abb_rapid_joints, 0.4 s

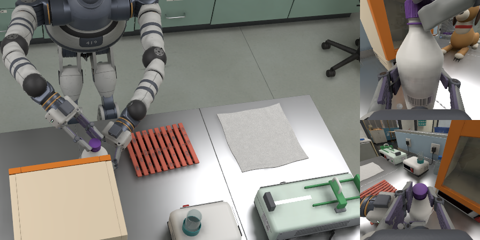R joints 129 19 93 35 -58 -50 -32, 721 -99 212, 67 61 -43, 67 -74 0, 34. L joints 107 0 107 33 -68 -22 -40, 732 -91 99, 68 -70 -20, -72 -69 0, 79. Torso joints 379. Camera 1680 -242 1512, -59 25 -77, 25 96 12
T_ROB_R: MoveAbsJ [128.8,18.8,93.2,35.1,-57.7,-50.0,-31.8], vmax, fine, tool0;
T_ROB_R: g_MoveTo 34.3;
T_ROB_L: MoveAbsJ [107.4,-0.4,107.2,33.2,-68.1,-22.0,-39.9], vmax, fine, tool0;
T_ROB_L: g_MoveTo 79.3;
Set_torso [379.1];

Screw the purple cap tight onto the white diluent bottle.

T_ROB_R: MoveAbsJ [136.0,23.1,78.2,54.2,-72.5,-37.0,1.8], vmax, fine, tool0;
T_ROB_R: g_MoveTo 24.7;
T_ROB_L: MoveAbsJ [107.7,-0.5,107.0,33.0,-68.1,-22.4,-39.4], vmax, fine, tool0;
T_ROB_L: g_MoveTo 69.5;
